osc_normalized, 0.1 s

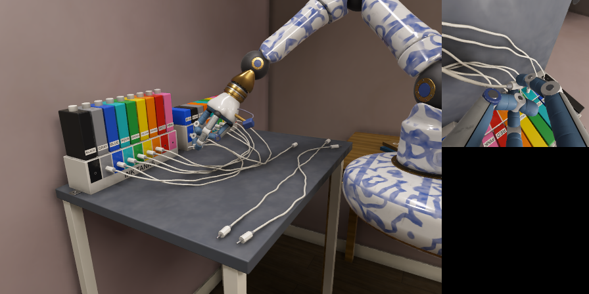R 567 186 98, 36 53 -76, 44 63 64, 17, tips 0 24 113, 12 3 147, -12 3 148. Base. Camera 36 803 352, 57 -76 -31, -81 -59 -4

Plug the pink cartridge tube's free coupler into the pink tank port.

[0.057, -0.041, 0.000, -0.007, 0.006, -0.107, 0.98, 0.000, 0.000, 0.000, 0.000, 0.000, 0.000, 0.000, 0.000, 0.000, 0.000, 0.000, 0.000]
